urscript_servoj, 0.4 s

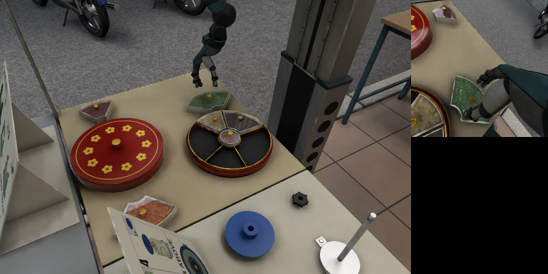R joints 27 83 125 -43 47, 308 -88 93, 4 47 -88, 34 -83 -43, 69, tips 15 4 124, 24 89 126, 6 89 125. Torso joints 965. Base. Camera 700 705 701, -31 -64 -70, -90 44 1
servoj([0.4746, 1.4449, 2.1800, -0.7554, 0.8234])
rq_move(71)
set_thumb([0.015, 0.004, 0.124])
set_index([0.024, 0.089, 0.126])
set_middle([0.006, 0.089, 0.125])
set_torso([0.965])
set_base([0.000, 0.000, 0.0000])

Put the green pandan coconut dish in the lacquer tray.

servoj([0.5090, 1.4806, 2.1328, -0.7262, 0.8429])
rq_move(68)
